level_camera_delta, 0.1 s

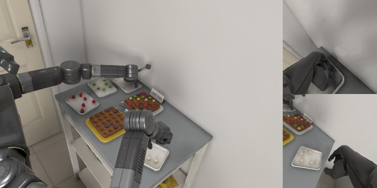R 88 654 515, -1 100 0, 74 0 67, 12, tips 15 27 125, 15 66 126, 6 44 74, -10 40 66, -22 39 60. L 8 824 1107, 23 96 18, 37 9 -93, 9, tips 18 -29 106, 18 -64 108, 6 -43 74, -10 -40 66, -22 -39 59. Base. Camera 827, 4 63 77, 100 -6 0

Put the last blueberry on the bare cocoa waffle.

R500500500500500500499t500500500i500500500m500500500r500500500l500500500 L500500500500500500493t500495500i501505500m500500500r500500500l501500499 B500500500
